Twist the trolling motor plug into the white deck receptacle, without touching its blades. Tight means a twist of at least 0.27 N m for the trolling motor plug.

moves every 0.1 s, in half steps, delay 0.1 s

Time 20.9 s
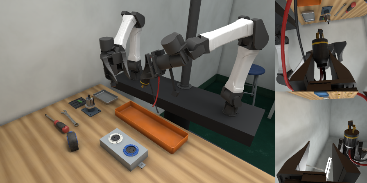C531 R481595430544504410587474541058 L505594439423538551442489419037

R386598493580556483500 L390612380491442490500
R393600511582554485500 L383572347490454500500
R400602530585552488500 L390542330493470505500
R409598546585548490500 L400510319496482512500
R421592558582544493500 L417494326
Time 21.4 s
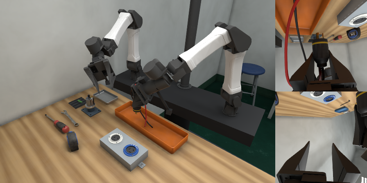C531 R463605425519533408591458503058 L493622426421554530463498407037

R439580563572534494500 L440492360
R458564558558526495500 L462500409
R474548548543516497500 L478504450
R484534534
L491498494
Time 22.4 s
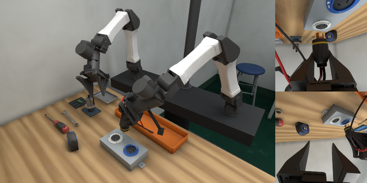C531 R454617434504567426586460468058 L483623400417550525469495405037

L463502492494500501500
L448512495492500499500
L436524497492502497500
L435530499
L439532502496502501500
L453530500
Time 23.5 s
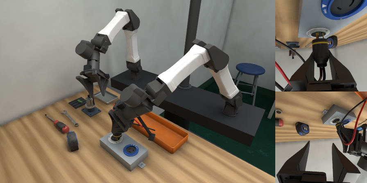C531 R454617434504567426586460468058 L474632400420554525468496405037

hold
hold
L475486504498502510500
L472488512502506511500
L471492517502508511500
L468498521
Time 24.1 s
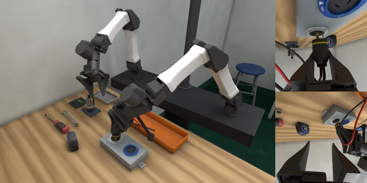C531 R454617434504567426586460468058 L473632400419553524468495405037

L466502521502508511500
L466502519502508511500
L469498513
L471494505
hold
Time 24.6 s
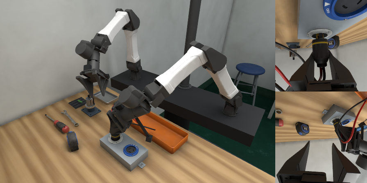C531 R454617434504567426586460468058 L472634402419553527466496406037

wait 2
L488470496498502512500
L500452490495502515500
L504448487
hold
L503450492
hold
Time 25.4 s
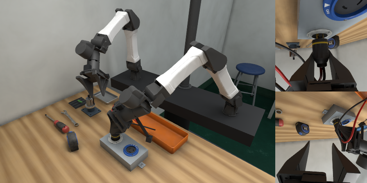C531 R454617434504567426586460468058 L473634401419552526466495406037

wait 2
L495484493496502510500
L495510493499502506500
L493518495499502504500
L492520497
L494522497
L494522499
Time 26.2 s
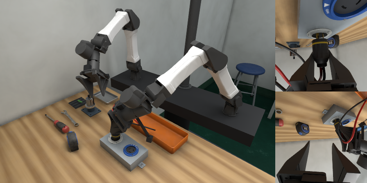C531 R454617434504567426586460468058 L473634401418551527466495406037

hold
hold
hold
L559612514510496463500
L627708531521490424500
L724794557532486378500
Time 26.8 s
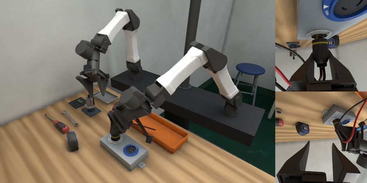C531 R453617434504567426586460468058 L473635401419551527466495406037

L794842575540482346500
L728782556532484378500
L633698528521488422500
L569618511511492455500
L522556500505496481500
L516548501505496485500
L516550501505496485500
L518554501
hold
L532572503506494477500
L586648516515492446500
L662734537524488407500
L762816568535484362500
L837866592543482329500
L767812575535484360500
L667732546524488407500
L586630520512492449500
L528546503503496480500
L518536499502496486500
L522546502503496484500
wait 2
L605662526517490436500
L691764548528486391500
L799838578538482344500
L875880599545482311500
L800834576538484344500
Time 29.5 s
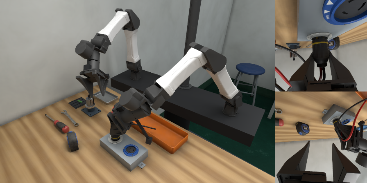C531 R453617434504567426586460468058 L473637402420553527466496406037

L689744547527486395500
L598628520513492443500
L525530498503496484500
L511518496502498490500
L514528498502498488500
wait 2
L520544501505512485500
L520548503507528485500
L519548505506542487500
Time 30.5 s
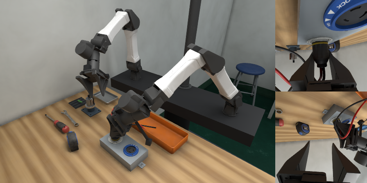C531 R453617434504567426586460468058 L472639401420553527466496406037

L519546507508554489500
L518544513507560493500
L515540517507562497500
L514540514505558497500
L514540512505550497500
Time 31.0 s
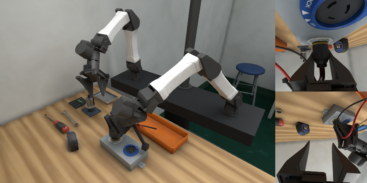C531 R453617434504567426586460468058 L473639402430555545444497417037

L513540510505540497500
L513538510502532498500
L513538508502526500500
hold
hold
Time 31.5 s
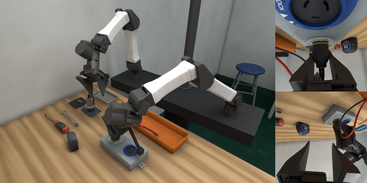C531 R453617434504567426586460468058 L473639402440556557431499428037

hold
L499502506500514510500
L485464506499512520500
L472424508497512528500
L460390510496512536500
L458384511496512538500
L460392510496510536500
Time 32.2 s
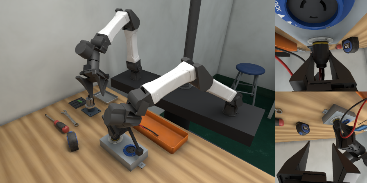C531 R453617434504567426586460468058 L472639403440556558430498429037

L473434506498506524500
L486474502498504514500
L488484502498504510500
L489484502
hold
L488482502
hold
hold
L488482502498504512521
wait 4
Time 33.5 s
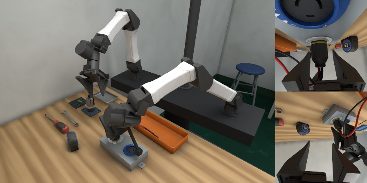C531 R453617434504567426586460468058 L472638403440555558429497429058

hold
L498480502
L515454482499502508500
L533424461
L555390440499500508500
L574358419
L575334413496496512500
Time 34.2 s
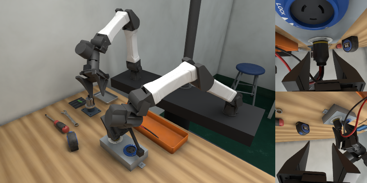C531 R453617434504567426586460468058 L475637400440555558429498429058

L573330427496498513500
L564356458
L551394488
L538434504
L527460510
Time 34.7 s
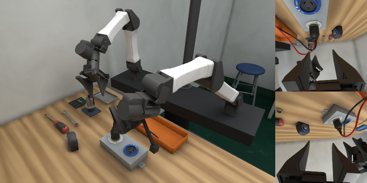C531 R453617434504567426586460468058 L484616386435554554432492427058

L516472511502504502500
hold
hold
hold
hold
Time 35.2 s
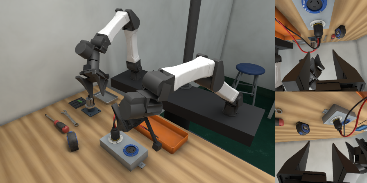C531 R453617434504567426586460468058 L486615387437554556431495428058

hold
hold
hold
hold
hold
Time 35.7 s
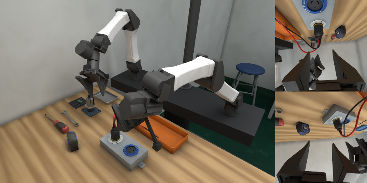C531 R453617434504567426586460468058 L486615387437554556431495428058

done
